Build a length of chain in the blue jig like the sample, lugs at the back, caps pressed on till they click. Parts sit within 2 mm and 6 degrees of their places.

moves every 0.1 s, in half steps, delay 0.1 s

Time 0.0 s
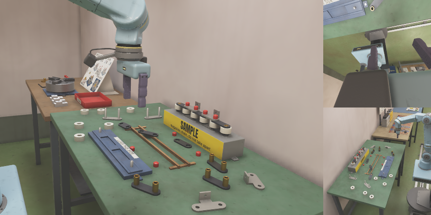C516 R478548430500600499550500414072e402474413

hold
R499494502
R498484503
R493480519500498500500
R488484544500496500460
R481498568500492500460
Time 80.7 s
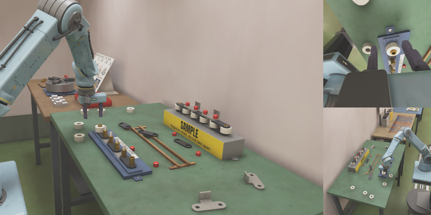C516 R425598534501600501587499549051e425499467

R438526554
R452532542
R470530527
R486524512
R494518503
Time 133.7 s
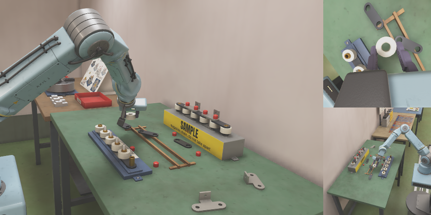C516 R466594530492580560599499515038e454510432

R512490396500484500500
R515492395499484502500
R514492393499484502500
R513490394502484501500
R513490394502484501500
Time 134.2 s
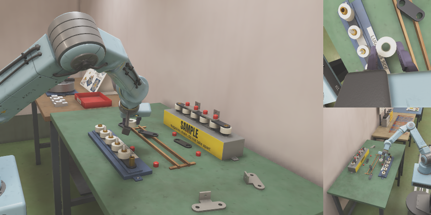C516 R469592501483580557596499529038e453513403

R515490391499484502500
R514492393499484502500
R513494394500484500500
R514498397500486500500
R514506406500490500500
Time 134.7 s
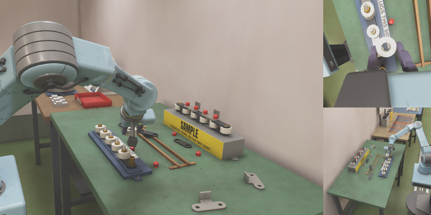C516 R472589472475580555590499543038e446518379

R511518425499494502500
R508532451499496502500
R505536475
R503530490
R502522497
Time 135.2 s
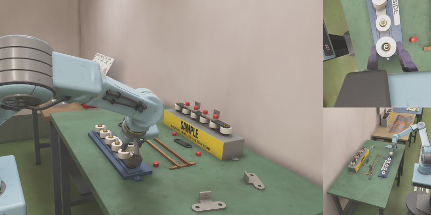C516 R474595455471580553588500548038e442523368

R500510500
hold
hold
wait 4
R502502501
R503504499
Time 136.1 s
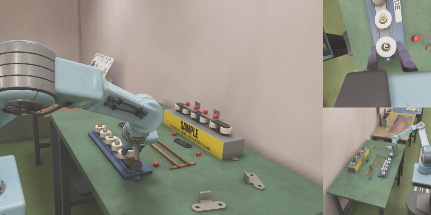C516 R474598455471580553588500548038e443525368

R504506500502500501500
R504508500501500503500e508518495
R504510500e508516498
R502510501e505508499
R500510500e504504500
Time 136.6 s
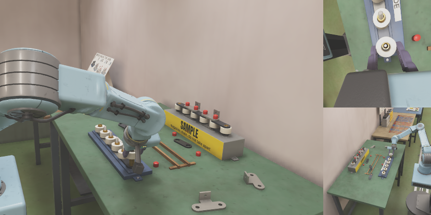C516 R475600455470579553588501548038e445528367

R498512499
R501514498
R501510498
R501510498
R501510498
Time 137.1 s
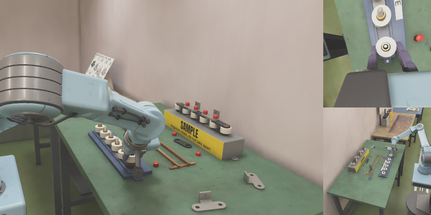C516 R475603455470579553587501549038e446529367

R501510498
R501512498
R501512498
R501510498
R501508498
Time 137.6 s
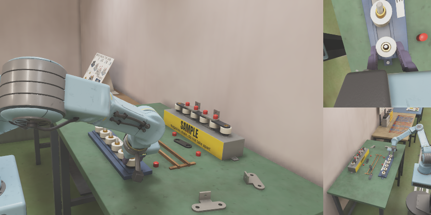C516 R475606455470579553587501548038e447531367

hold
hold
R500500500500500500500
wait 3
R500500500500500500515
R500500500500500500510
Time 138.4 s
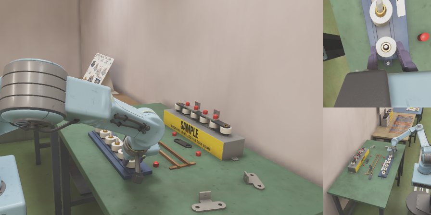C516 R475607455470579553587501548038e447531367

hold
hold
hold
hold
hold
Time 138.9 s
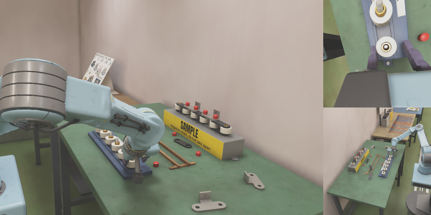C516 R475607455470579553587501548049e447531367

R499500497
R498500496
R498490496
R498478499
R497464501
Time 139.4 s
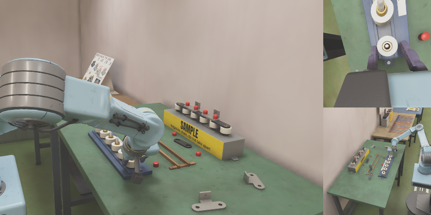C516 R474606454470579553587501548048e446531367

R499450502500500500493
R496448519498500499500
R493460544496500495500
R487476574492500490500
R483490592486500485500
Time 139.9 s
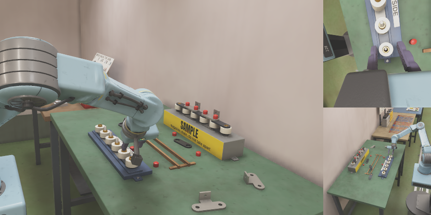C516 R473594459471580552587500548041e444522371

R481500603482500483500
R482506605482500483500
R482508605483500481500
R482508605484498479500e505462626
R481508603485500482500
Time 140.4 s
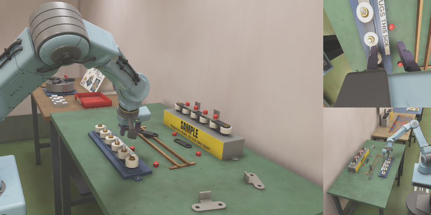C516 R469594486485591539587494549041e448508401

R484508602485500482500
R481508603484500479500
R481508603484500479500
R483508604483500481500
R483508604483500481500
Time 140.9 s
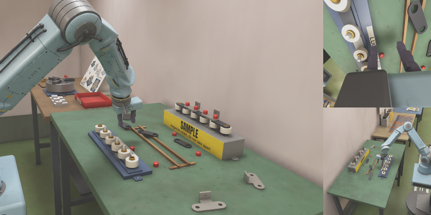C516 R464597514501597525585486551041e445501436

R483508604484500479500
R482510605484500479500e473528617
R484516598485500482500
R487522590487500483500
R488530572489498487500
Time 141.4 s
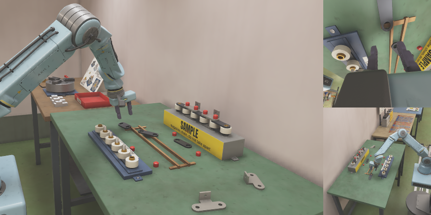C516 R459599543519598510581479554041e438507468

R492542546
R499540521499500497500
R500530507
R499518502
hold
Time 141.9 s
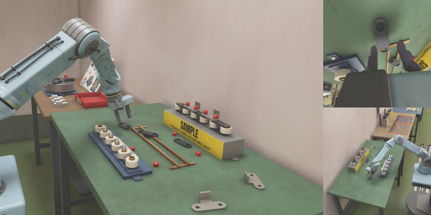C516 R457608554525597506580476556041e435516482

R501502498
hold
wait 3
R502506501497502501500
R503510502
R503518502496502502500
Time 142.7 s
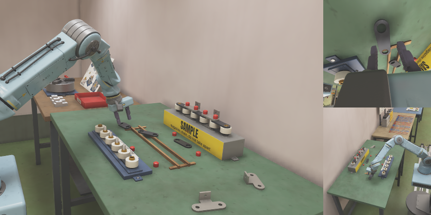C516 R458610554525597505580476555041e435517483

R504520500495500501500
R504518500497500501500
R502512501
hold
hold
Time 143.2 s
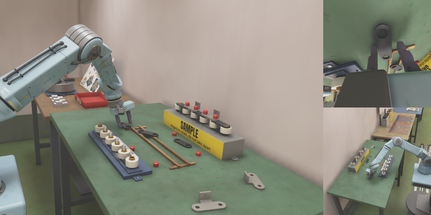C516 R459614555524597502580479555041e436520485

R500500500500500500460
hold
hold
hold
hold
